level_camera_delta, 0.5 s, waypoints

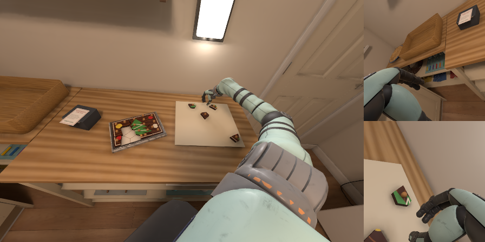R 204 490 633, 0 100 -1, -49 0 87, 23, tips 12 22 104, 20 57 105, 6 58 105. L -520 276 -129, 0 100 0, 67 0 -74, 81, tips 13 10 103, 18 -89 104, 3 -90 105. Base. Head -42 42. Camera 579, 7 73 68, 100 -9 0

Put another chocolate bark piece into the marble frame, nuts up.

R575521542501522500499t500500500i500499500m500499500 L500500500 B500500500 E500500
